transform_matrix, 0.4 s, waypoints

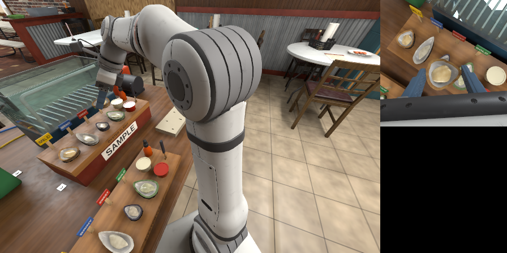R 529 217 222, 7 51 -86, 99 -14 0, 64. Base. Camera 0 115 498, 67 -31 -68, -42 -91 0
matrix: 0.118 0.991 0.066 0.529 0.848 -0.135 0.513 0.217 0.517 -0.005 -0.856 0.222; gripper: 0.064
base: 0.000 0.000 0.000

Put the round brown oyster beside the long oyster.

matrix: -0.103 0.992 -0.076 0.424 0.850 0.128 0.510 0.245 0.516 -0.012 -0.857 0.219; gripper: 0.061
